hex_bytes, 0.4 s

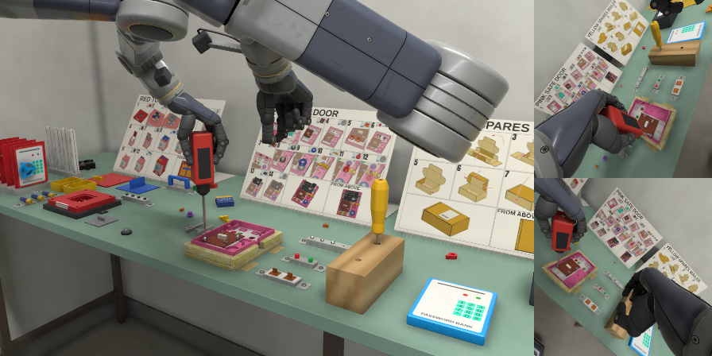R 15 159 780, 0 100 0, 39 0 92, 4, tips 18 33 106, 18 61 108, 6 44 74, -10 40 66, -21 39 59. L -134 218 947, -1 100 -2, -94 -2 -35, 35, tips 16 -21 124, 21 -71 125, 4 -71 125, -12 -71 121, -28 -68 110. Base. Camera 428, 0 27 96, 100 1 0

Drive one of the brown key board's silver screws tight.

802806802800800800F3F800800800800800800800800800800800800800800800800801824800800800C94800800800800800800800800800800800800800800800800800800
